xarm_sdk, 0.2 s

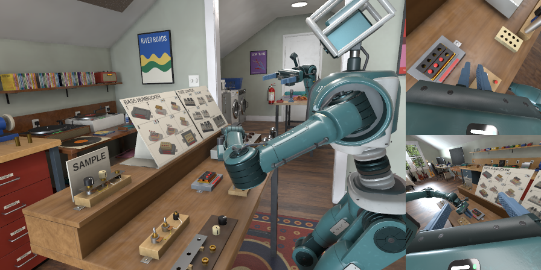R 314 -231 414, 64 75 -13, 76 -63 13, 110. L 451 8 79, 27 -56 -78, -90 -44 0, 16. Base. Camera 127 990 458, 40 -89 -23, -92 -40 -5
right.set_servo_cartesian([314.0, -230.9, 413.8, 135.4, -79.4, 94.5])
right.set_gripper_position(850)
left.set_servo_cartesian([450.8, 8.2, 78.8, -179.9, -38.5, -64.0])
left.set_gripper_position(122)
base.move(0.0, 0.0, 0.0)

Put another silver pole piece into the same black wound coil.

left.set_servo_cartesian([401.5, -5.0, 70.6, -180.5, -38.2, -64.2])
base.move(-0.1, -0.1, 0.0)
